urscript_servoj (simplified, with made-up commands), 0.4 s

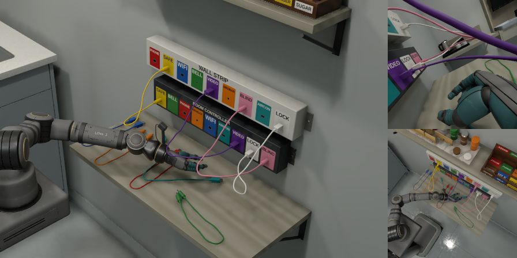R joints -49 109 -81 98 55 13 137, 582 -231 68, 87 -40 -28, -42 -91 -1, 14, tips 13 21 105, 13 59 106, 6 36 62. Torso joints 574. Base. Camera -461 -1205 1139, 60 58 -55, 71 -70 3
servoj([-0.8596, 1.9031, -1.4057, 1.7174, 0.9639, 0.2300, 2.3986])
rq_move(210)
set_thumb([0.013, 0.021, 0.105])
set_index([0.013, 0.059, 0.106])
set_middle([0.006, 0.036, 0.062])
set_torso([0.574])
set_base([0.000, 0.000, 0.0000])

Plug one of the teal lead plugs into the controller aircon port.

servoj([-0.7806, 1.8925, -1.4754, 1.4788, 0.7194, 0.7325, 2.6340])
rq_move(211)
set_index([0.013, 0.058, 0.106])
set_middle([0.005, 0.037, 0.062])
set_base([0.000, 0.000, 0.0002])
